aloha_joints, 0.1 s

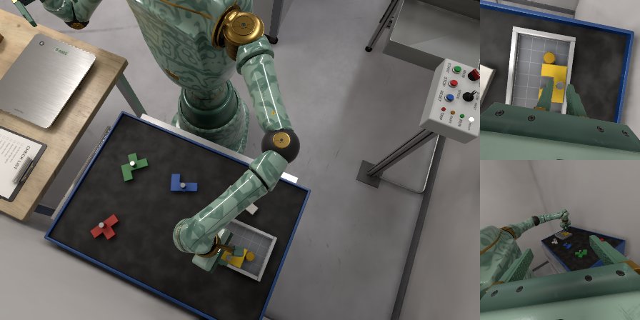R joints 31 29 30 142 -98 103 -35, 307 -191 1284, 27 96 -7, 96 -28 -4, 110. L joints 92 58 -91 71 -148 113 74, 522 532 1015, -4 37 -93, 99 14 1, 25. Torso joints 366. Base. Camera 526 580 1963, -25 -19 -95, -60 80 0
[1.607, 1.015, -1.593, 1.243, -2.589, 1.981, 1.299, 0.23, 0.533, 0.511, 0.519, 2.482, -1.712, 1.793, -0.608, 1.00, 0.366, 0.000, 0.000, 0.000]

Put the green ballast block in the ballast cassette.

[1.676, 1.023, -1.617, 1.373, -2.618, 2.086, 1.306, 0.37, 0.532, 0.512, 0.519, 2.481, -1.711, 1.794, -0.609, 1.00, 0.366, 0.000, 0.000, 0.000]
